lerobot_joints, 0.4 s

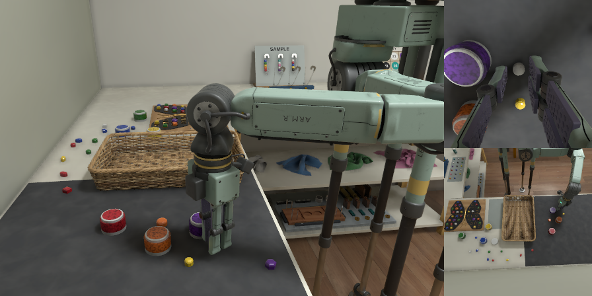R joints -74 95 89 109 85 90 131, 673 156 33, 0 1 -100, -24 97 1, 27. Torso joints 610. Base. Camera 868 635 437, -37 -84 -40, -92 40 0
{"j1.pos": -73.9, "j2.pos": 94.7, "j3.pos": 88.9, "j4.pos": 109.4, "j5.pos": 85.4, "j6.pos": 89.7, "j7.pos": 130.8, "grip.pos": 22, "t1.pos": 610.4, "forward.pos": 0.0, "left.pos": 0.0, "turn_left.pos": 0.0}

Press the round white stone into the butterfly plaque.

{"j1.pos": -74.0, "j2.pos": 94.1, "j3.pos": 89.9, "j4.pos": 109.6, "j5.pos": 86.4, "j6.pos": 89.0, "j7.pos": 130.7, "grip.pos": 22, "t1.pos": 610.4, "forward.pos": 0.0, "left.pos": 0.0, "turn_left.pos": 0.0}
